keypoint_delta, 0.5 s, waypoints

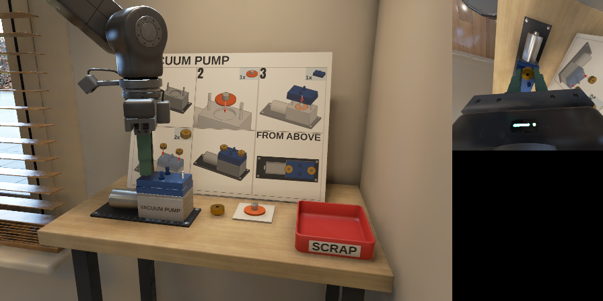R -142 179 570, 0 100 0, -13 0 99, 24. Camera 273, 0 26 97, 100 0 0

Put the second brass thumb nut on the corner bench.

R499501500503499486496500515
